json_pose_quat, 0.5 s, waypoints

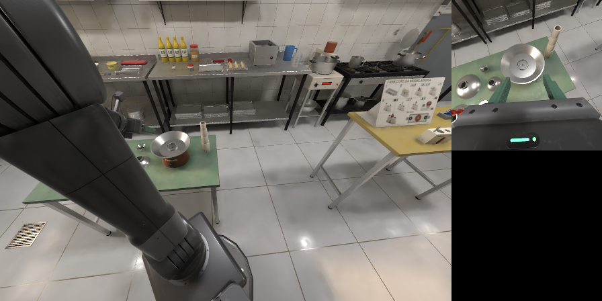R 489 -85 1091, 44 -52 -74, -75 -66 2, 66. Base. Camera -106 -49 1484, 55 -42 -72, -61 -79 0
{"arm": {"position": [0.489, -0.085, 1.091], "rotation": [0.157, 0.851, -0.380, 0.326], "gripper": 0.066}, "base": [0.000, 0.000, 0.000]}

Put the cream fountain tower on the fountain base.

{"arm": {"position": [0.525, -0.262, 1.049], "rotation": [0.073, 0.898, -0.405, 0.155]}, "base": [0.000, 0.000, -0.001]}
